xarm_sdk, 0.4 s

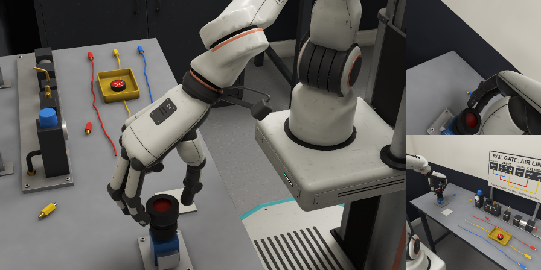R 520 313 132, -1 -1 -100, 99 14 -1, 59, tips 22 26 177, 34 106 178, 9 106 178, -14 57 92, -31 55 84. Camera 677 1017 786, -25 -77 -59, -95 30 0
arm.set_servo_cartesian([519.9, 313.3, 131.6, -179.5, 0.3, 97.8])
arm.set_gripper_position(366)
arm.move_thumb(21.6, 26.2, 176.8)
arm.move_index(34.2, 106.0, 177.7)
arm.move_middle(8.9, 106.4, 177.6)
arm.move_ring(-13.9, 56.8, 91.7)
arm.move_little(-30.5, 54.8, 83.9)

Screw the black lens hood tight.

arm.set_servo_cartesian([520.9, 311.6, 131.6, -180.3, 0.0, 119.6])
arm.set_gripper_position(368)
arm.move_thumb(21.7, 25.9, 176.8)
arm.move_middle(8.9, 106.5, 177.6)
arm.move_ring(-13.9, 56.9, 92.9)
arm.move_little(-30.3, 55.4, 84.7)
